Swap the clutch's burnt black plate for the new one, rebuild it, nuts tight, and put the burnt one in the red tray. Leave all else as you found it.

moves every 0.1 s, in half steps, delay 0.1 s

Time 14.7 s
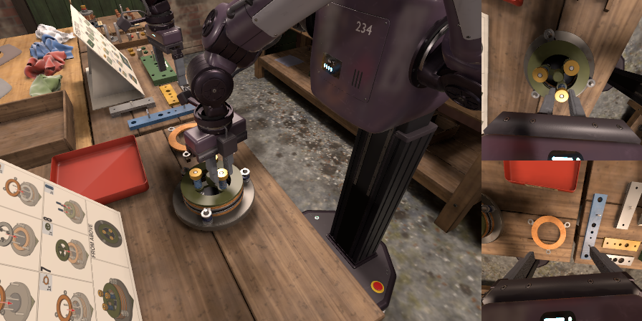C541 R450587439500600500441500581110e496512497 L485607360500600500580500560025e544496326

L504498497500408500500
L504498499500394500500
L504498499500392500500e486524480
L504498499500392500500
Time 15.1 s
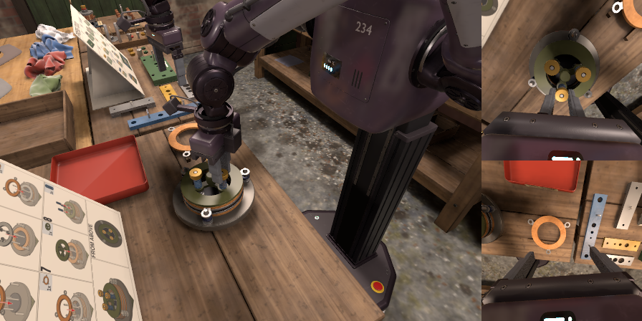C541 R450587439500600500441500581110e496512497 L485607360500600500516500599024e542501320

L504498499500392500500
L504498499500392500500
L504498499500392500500e489526486
L504498499500392500500
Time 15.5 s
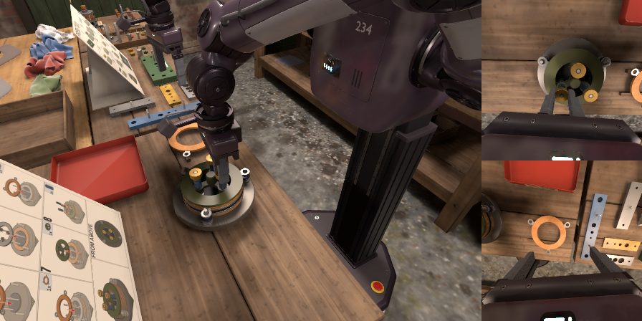C541 R450587439500600500441500581110e496512497 L485607359500600500438500578024e540506315

L502498500500392500500
L502498500500394500500e489524488
L502498500500394500500
L502498500500392500500
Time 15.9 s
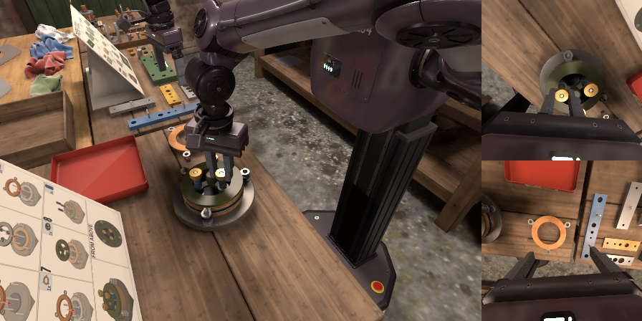C541 R451587439500600500441500581110e496512497 L486607359500600500402500517024e538512312

L502498500500392500500e492522489
L502498500500392500500e498502500
L502498500500394500500e498502502
L502498500500394502500e500498502
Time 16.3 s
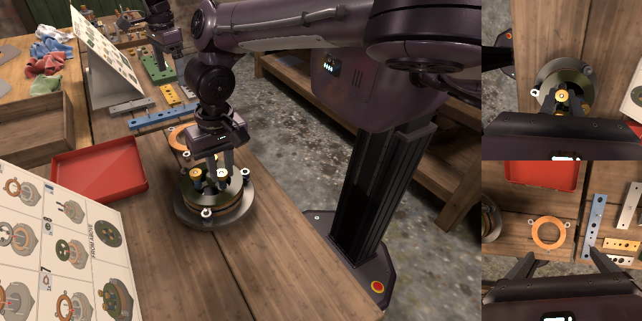C541 R451587439500600500441500581110e496512497 L486607359500600500421500439024e537515310

L502498500500392502500e498502500
L502498500500392500500
L502498500500400500514e493520493
L502498500500442502510
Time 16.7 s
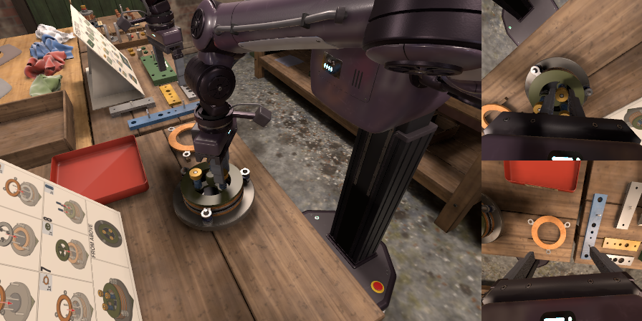C541 R451587439500600500441500581110e496512497 L486607359500600500491500400024e537517309

L502498500500494502500
L502498500500548500500
L502498500500590500500e503480514
L502498500500604500500
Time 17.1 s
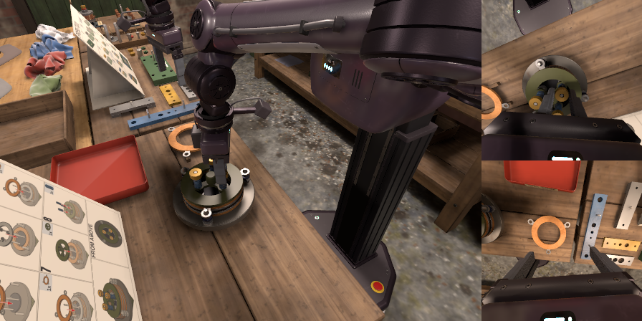C541 R450587439500600500441500581110e496512497 L485607360500600500481500402034e537515310

L504498499500606500500
L504500499500608500500e505476515
L504500497500608500500
L504498499500608500500
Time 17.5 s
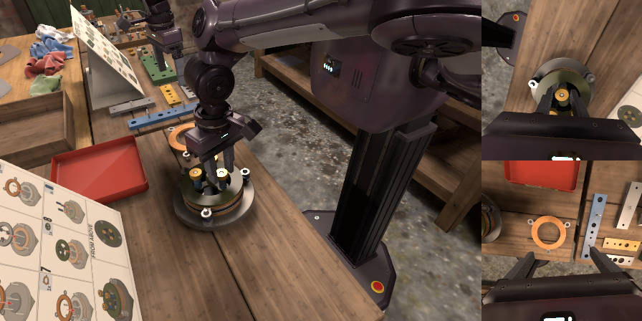C541 R451587439500600500441500581110e496512497 L485607360500600500415500448034e539510313

L504498499500606500500e506476519
L502500500500606502500
L502498500500606502500e506474521
L504498497500606500500
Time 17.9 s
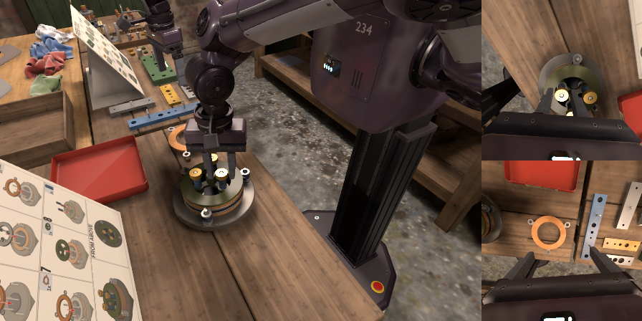C541 R450587439500600500441500581110e496512497 L485607360500600500407500537034e541504317

L504498499500606500500
L502500500500606500500e507478527
L502498498500608500500
L504498499500608500500
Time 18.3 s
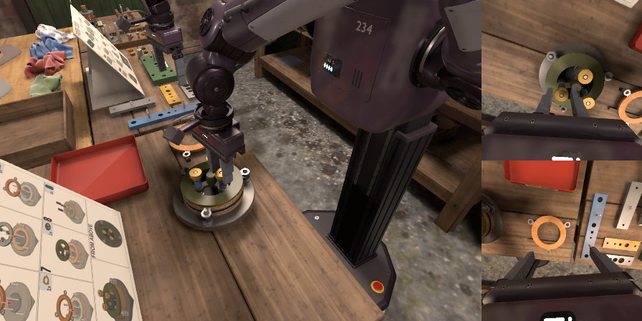C541 R451587439500600500441500581110e496512497 L485607359500600500455500589034e543499323

L504498499500606500500
L502500500500606500500e501490516
L502498500502606500500e498502500
L504498497500606500500e498502500
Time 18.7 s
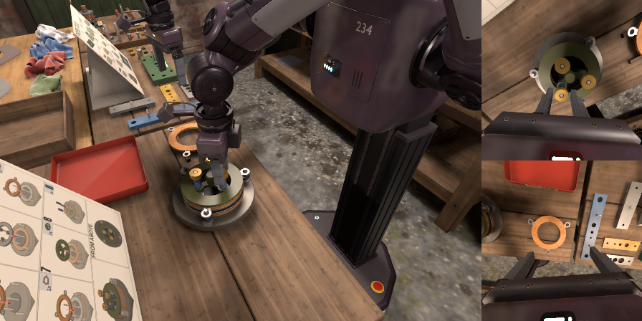C541 R451587439500600500441500581110e496512497 L485607360500600500545500589034e544496326

L504500497500606500500e498500502
L504500499500606500500e496500503
L502498502500606500500e496502503
L502498500500608500500e496502501
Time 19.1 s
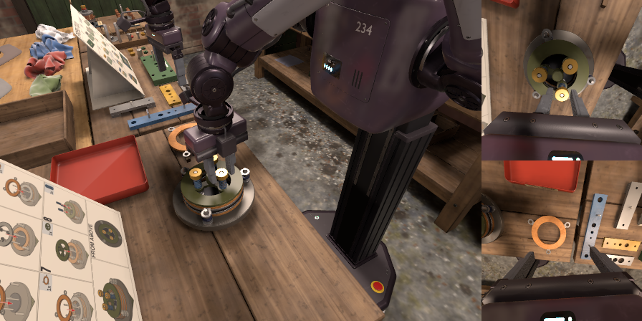C541 R450587439500600500441500581110e496512497 L486607359500600500593500538034e544496326

L502500500500608500500e496502501
L504500499500606500500
L504500499500606500500e504490520
L502496500500606500500
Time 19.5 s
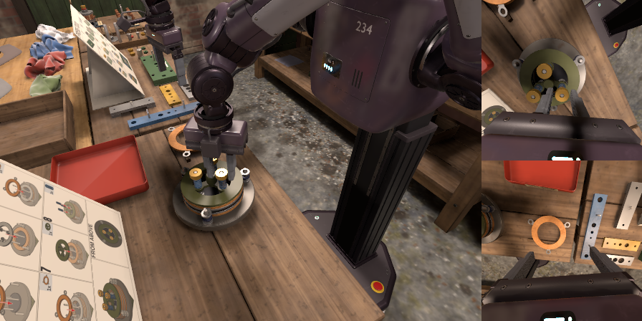C541 R450587439500600500441500581110e496512497 L486607360500600500590500457034e544494328

L504498499500600500466
L504498497500558500500
L502498498500506500500
L502498498500452500500
